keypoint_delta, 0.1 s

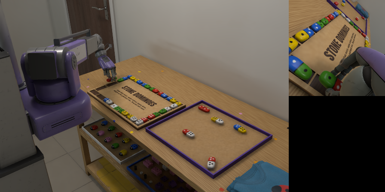R -238 826 1691, 0 100 0, 61 0 -79, 24, tips 15 26 122, 23 66 123, 7 65 123, -8 29 65, -17 31 57. Base. Camera 883, -3 49 87, 100 6 0

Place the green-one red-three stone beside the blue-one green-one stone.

R498509500509500488491500512t501513497i499495499m499493498r500500498l501500501
